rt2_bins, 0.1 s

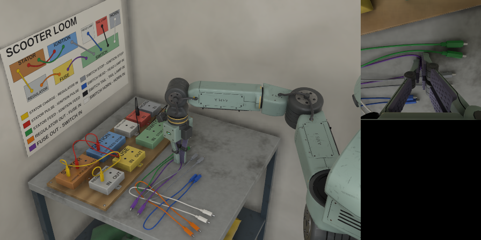R 769 -123 18, 0 0 -100, -4 -100 0, 2. Base. Camera 67 708 892, 53 -64 -56, -77 -64 -1

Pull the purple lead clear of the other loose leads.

0 128 129 141 128 128 128 255 128 128 128
